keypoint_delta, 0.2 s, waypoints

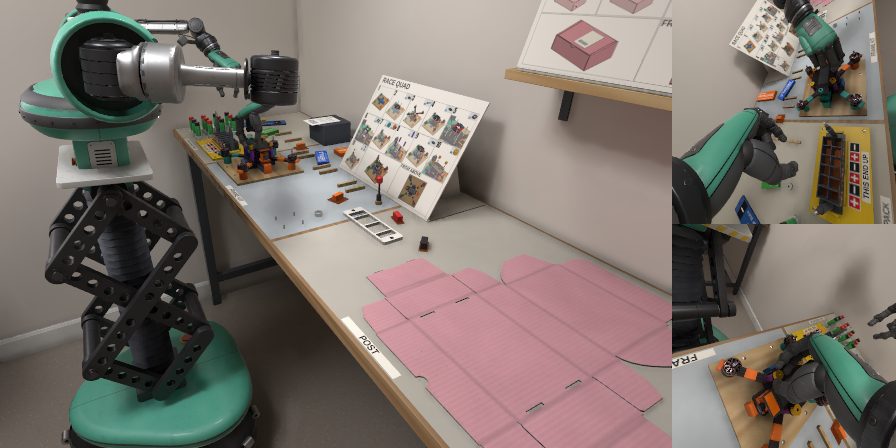R -252 402 1265, 0 100 1, -89 0 45, 14, tips 15 32 125, 24 61 125, 6 61 125, -9 40 66, -22 39 59. L -361 309 1522, 1 100 0, -92 1 39, 21, tips 15 -22 125, 15 -72 125, 6 -44 75, -10 -40 66, -21 -39 60. Base. Camera 494, 0 47 88, 100 1 0

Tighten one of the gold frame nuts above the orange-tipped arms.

R500502499495501502503501498t500499500i500495500m500496500r500500500l500500500 L500500500504500498495500501t500500500i500500500m499500501r500500501l500500500 B500500500
